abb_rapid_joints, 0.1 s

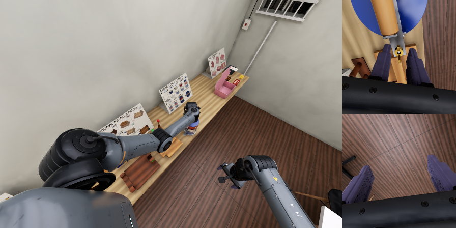R joints 78 5 -104 66 -72 -5 152, 515 -15 314, 0 0 -100, 0 100 0, 94. L joints 37 5 17 47 45 -81 112, 569 429 230, 0 1 -100, -11 -99 -1, 29. Torso joints 724. Base. Head 60 54. Camera 197 63 1048, 29 51 -81, 87 -50 0
T_ROB_R: MoveAbsJ [78.2,4.7,-103.5,65.6,-72.1,-4.8,151.5], vmax, fine, tool0;
T_ROB_R: g_MoveTo 94.0;
T_ROB_L: MoveAbsJ [36.7,5.1,17.3,46.7,45.0,-80.6,112.0], vmax, fine, tool0;
T_ROB_L: g_MoveTo 29.2;
Set_torso [724.0];
Set_base [0.0,0.0,0.0];
Set_head [60.0,54.1];

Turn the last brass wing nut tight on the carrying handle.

T_ROB_R: MoveAbsJ [78.2,4.7,-103.5,65.6,-72.1,-4.8,151.6], vmax, fine, tool0;
T_ROB_L: MoveAbsJ [35.2,5.7,16.2,48.7,40.5,-82.1,105.2], vmax, fine, tool0;
T_ROB_L: g_MoveTo 0.0;
Set_base [0.1,0.3,0.0];
Set_head [59.9,54.0];
